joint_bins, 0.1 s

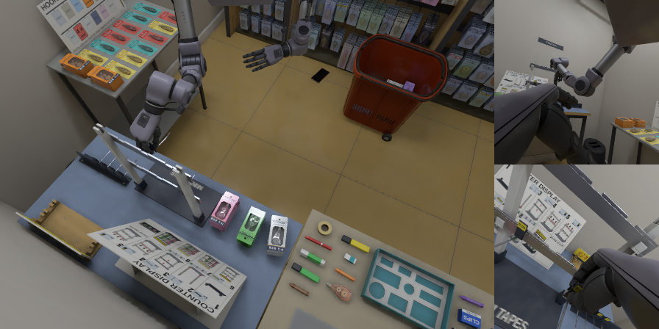R joints 26 -4 97 -29 -84 26, 592 -318 212, 10 -10 -99, 83 -54 14, 7, tips 16 35 124, 21 58 125, 5 57 125, -12 43 55, -28 40 51. L joints -60 14 138 100 -60 -55, 81 39 142, -16 -87 -46, -76 41 -50, 96, tips 15 12 123, 26 -105 124, 5 -106 125, -16 -106 122, -40 -102 103. Torso joints 517. Base. Camera 1135 -5 1072, -48 1 -88, 3 100 -1

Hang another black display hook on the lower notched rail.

135 122 117 124 132 130 0 128 128 128 128 128 128 128 128 128 128 128 128 128 128 128 128 127 128 128 127 128 255 128 128 128 128 128 128 128 128 128 128 128 128 128 128 128 128 128 128 128
